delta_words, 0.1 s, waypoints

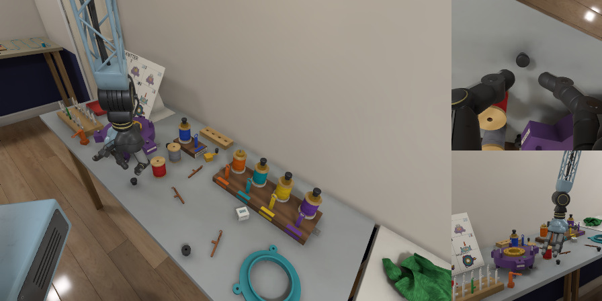R -295 566 574, -6 100 2, -93 -7 37, 31, tips 0 -28 176, 30 123 159, 0 26 178, -30 125 157. Base. Camera 645, 5 63 78, 100 -8 0

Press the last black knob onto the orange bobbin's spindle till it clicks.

R away 1 tipaway 0 close 1t500501499i500502498m500500500r500501499 B500500500
